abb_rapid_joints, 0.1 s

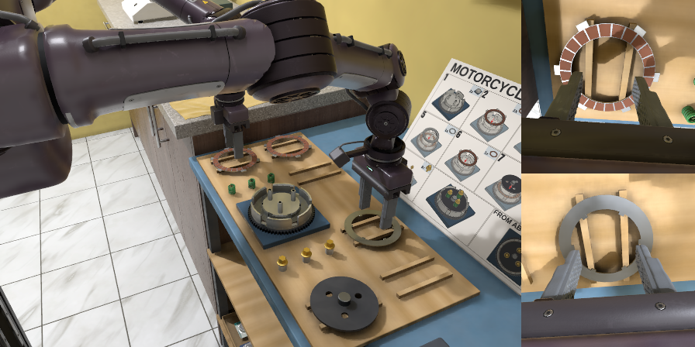R joints 90 6 -124 46 -64 23 -44, 624 -118 52, 0 0 -100, 0 100 0, 56. L joints 99 44 -123 99 -62 2 -37, 473 237 53, 0 0 -100, -1 -100 0, 51. Torso joints 767. Base. Camera 178 -635 580, 32 77 -55, 91 -40 -4
T_ROB_R: MoveAbsJ [90.4,5.8,-123.6,46.3,-64.1,22.7,-43.9], vmax, fine, tool0;
T_ROB_R: g_MoveTo 56.1;
T_ROB_L: MoveAbsJ [98.7,44.5,-123.1,99.2,-62.1,1.9,-37.1], vmax, fine, tool0;
T_ROB_L: g_MoveTo 51.4;
Set_torso [766.6];
Set_base [0.0,0.0,0.0];

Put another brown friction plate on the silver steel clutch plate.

T_ROB_L: MoveAbsJ [98.5,44.7,-123.3,99.0,-61.9,1.7,-37.5], vmax, fine, tool0;
Set_base [-0.1,0.0,0.0];
